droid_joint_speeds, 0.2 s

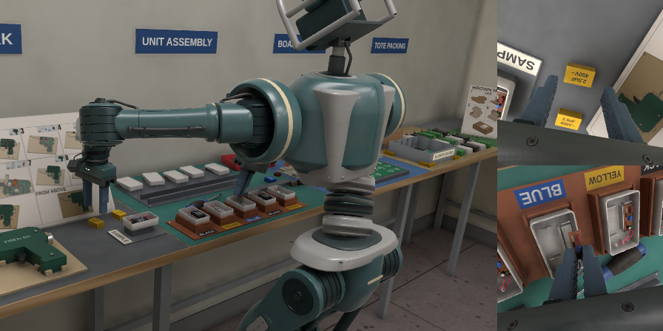R joints 86 33 -107 125 -112 56 -83, 333 -19 75, 8 35 -94, -3 94 34, 8. L joints 85 62 -102 90 -93 74 131, 473 372 61, 0 0 -100, 98 20 0, 50. Torso joints 379. Base. Camera -705 987 618, 67 -67 -30, -68 -73 9

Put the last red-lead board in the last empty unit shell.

[-0.03, 0.00, -0.02, -0.02, -0.04, -0.02, -0.01, 0.95, -0.07, -0.02, -0.01, -0.03, -0.03, -0.08, 0.00, 0.54, 0.000, 0.000, 0.000, 0.00]
